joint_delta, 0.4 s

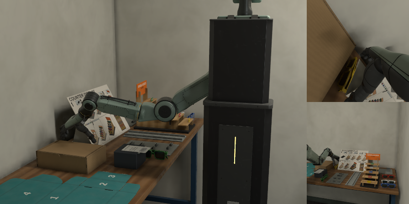R joints -102 51 52 -29 -71 11, 14 781 62, 37 -3 -93, 8 100 0, 115, tips 19 -31 137, 27 143 137, 5 144 139, -16 144 133. Torso joints 562. Base. Camera -1645 -138 656, 93 30 -21, 30 -95 -1

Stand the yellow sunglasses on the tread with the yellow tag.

R499501466496531513500t500500500i500500500m500500500r500500500 B500500500
